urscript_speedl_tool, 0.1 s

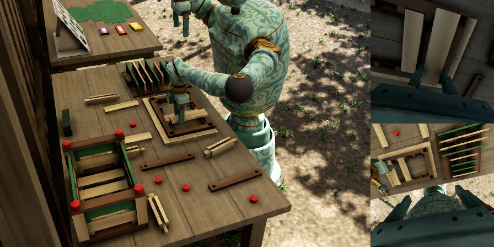R -19 542 1428, 0 100 0, -34 0 94, 110. L -25 808 1166, 1 100 -1, 35 -1 -94, 41. Base. Camera 869, 0 59 81, 100 0 0

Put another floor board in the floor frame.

speedl(in_tool([0.000, 0.000, 0.000, 0.00, 0.00, 0.00]), a=5) # right
rq_move(0) # right
speedl(in_tool([-0.006, -0.012, 0.055, -0.02, -0.01, -0.04]), a=5) # left
rq_move(183) # left
set_base([0.000, 0.000, 0.00])
